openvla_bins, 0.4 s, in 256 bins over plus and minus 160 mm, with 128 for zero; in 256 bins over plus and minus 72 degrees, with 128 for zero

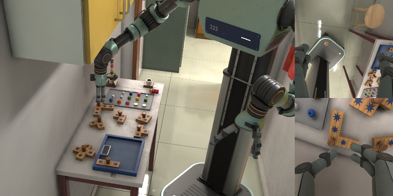R -237 -4 1582, -13 80 58, 26 59 -76, 26, tips 0 -22 145, 12 21 146, -12 21 147. L 291 165 1077, -28 80 53, -96 -26 -11, 126, tips 0 75 145, 12 -74 147, -12 -74 147. Base. Camera 961, 6 -84 -54

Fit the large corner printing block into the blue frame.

121 126 159 128 127 128 53 128 128 128 128 128 128 128 128 128 128 128 128 128 128 128 255 128 128 128 128 128 128 128 128 128 128 128 128
